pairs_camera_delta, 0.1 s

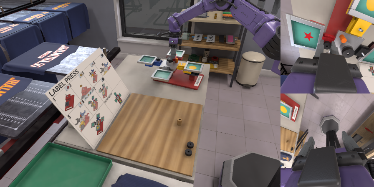R 626 -400 1022, 4 81 59, 93 -24 27, 94. L 207 -241 1292, 4 80 59, -28 58 -77, 24. Base. Camera 693, -4 -81 -59

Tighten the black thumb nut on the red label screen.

R: position x=+0 y=+0 z=+0 | L: position x=+0 y=-1 z=-1 rotation rx=+0.0 ry=+1.7 rz=+1.2 grip=-24 | base forward=+0 left=+0 turn_left=+0.0
